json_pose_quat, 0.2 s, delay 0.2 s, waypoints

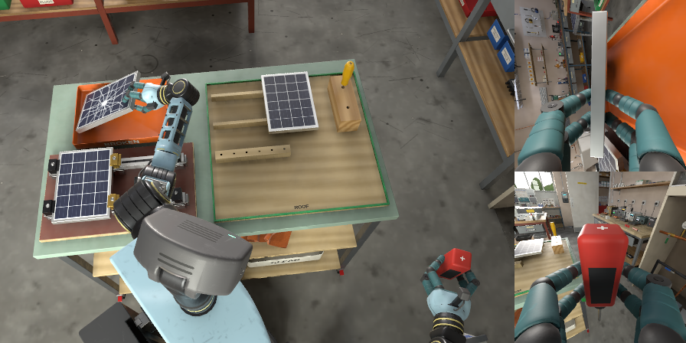R 551 -273 1154, 82 50 -27, 53 -85 3, 34, tips 19 -24 130, 19 26 131, -19 25 131, -19 -25 131. L 264 733 1009, -54 73 -42, 25 -34 -91, 9, tips 19 11 129, 19 -14 131, -19 -14 131, -19 12 130. Base. Camera 41 -169 2145, 29 34 -89, 77 -64 1
{"right": {"position": [0.551, -0.273, 1.154], "rotation": [0.153, -0.763, -0.228, -0.586], "gripper": 0.034, "thumb": [0.019, -0.024, 0.130], "index": [0.019, 0.026, 0.131], "middle": [-0.019, 0.025, 0.131], "ring": [-0.019, -0.025, 0.131]}, "left": {"position": [0.264, 0.733, 1.009], "rotation": [0.513, -0.799, -0.264, 0.170], "gripper": 0.009, "thumb": [0.019, 0.011, 0.129], "index": [0.019, -0.014, 0.131], "middle": [-0.019, -0.014, 0.131], "ring": [-0.019, 0.012, 0.130]}, "base": [0.000, 0.000, 0.000]}

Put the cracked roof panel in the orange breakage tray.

{"right": {"position": [0.551, -0.273, 1.155], "rotation": [0.157, -0.762, -0.226, -0.586], "gripper": 0.020, "thumb": [0.019, 0.013, 0.108], "index": [0.018, -0.027, 0.091], "middle": [-0.020, -0.028, 0.091], "ring": [-0.020, 0.027, 0.091]}, "left": {"position": [0.278, 0.723, 0.956], "rotation": [0.477, -0.821, -0.271, 0.158], "gripper": 0.000, "thumb": [0.019, -0.020, 0.110], "index": [0.019, 0.034, 0.075], "middle": [-0.019, 0.034, 0.075], "ring": [-0.019, -0.034, 0.093]}, "base": [0.000, 0.000, -0.001]}
